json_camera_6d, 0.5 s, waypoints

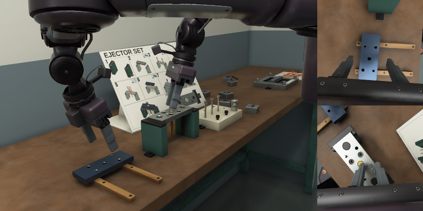R 39 -7 902, -25 95 19, -28 -26 92, 23. L -139 88 731, 26 83 50, 74 17 -65, 75. Base. Camera 375, -4 -96 -29
{"right": {"position": [0.039, -0.007, 0.902], "rotation": [-0.928, -0.174, -0.329, -0.279, -0.262, 0.924], "gripper": 0.023}, "left": {"position": [-0.139, 0.088, 0.731], "rotation": [0.621, -0.540, 0.569, 0.741, 0.167, -0.650], "gripper": 0.075}, "base": [0.000, 0.000, 0.000]}

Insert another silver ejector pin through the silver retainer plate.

{"right": {"position": [0.084, -0.041, 0.940], "rotation": [-0.966, -0.249, -0.071, 0.003, -0.285, 0.958], "gripper": 0.023}, "left": {"position": [-0.139, 0.087, 0.731], "rotation": [0.621, -0.539, 0.569, 0.741, 0.167, -0.650], "gripper": 0.075}, "base": [0.000, 0.000, 0.000]}
